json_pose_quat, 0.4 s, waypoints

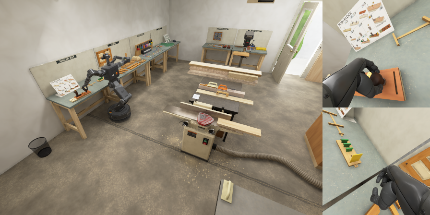R 340 -432 1066, 0 1 -100, 88 48 0, 6, tips 18 32 106, 18 62 108, 6 43 74, -10 40 66, -22 39 59. L 229 474 941, 1 -1 -100, -96 -28 0, 34, tips 15 -23 124, 24 -71 125, 7 -74 126, -10 -41 66, -21 -39 59. Base. Camera -2079 2026 2289, 35 -72 -59, -90 -43 -1
{"right": {"position": [0.340, -0.432, 1.066], "rotation": [0.003, -0.512, -0.859, -0.003], "gripper": 0.006, "thumb": [0.018, 0.032, 0.106], "index": [0.018, 0.062, 0.108], "middle": [0.006, 0.043, 0.074], "ring": [-0.010, 0.040, 0.066], "little": [-0.022, 0.039, 0.059]}, "left": {"position": [0.229, 0.474, 0.941], "rotation": [0.003, 0.801, -0.599, 0.006], "gripper": 0.034, "thumb": [0.015, -0.023, 0.124], "index": [0.024, -0.071, 0.125], "middle": [0.007, -0.074, 0.126], "ring": [-0.010, -0.041, 0.066], "little": [-0.021, -0.039, 0.059]}, "base": [0.000, 0.000, 0.000]}

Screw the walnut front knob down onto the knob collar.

{"right": {"position": [0.339, -0.432, 1.066], "rotation": [0.002, -0.512, -0.859, -0.003], "thumb": [0.018, 0.031, 0.106]}, "left": {"position": [0.228, 0.476, 0.940], "rotation": [0.001, 0.775, -0.632, 0.002], "gripper": 0.018, "thumb": [0.018, -0.052, 0.115], "index": [0.022, -0.055, 0.121], "middle": [0.006, -0.055, 0.120], "ring": [-0.010, -0.041, 0.061], "little": [-0.020, -0.040, 0.055]}, "base": [0.000, 0.000, 0.001]}
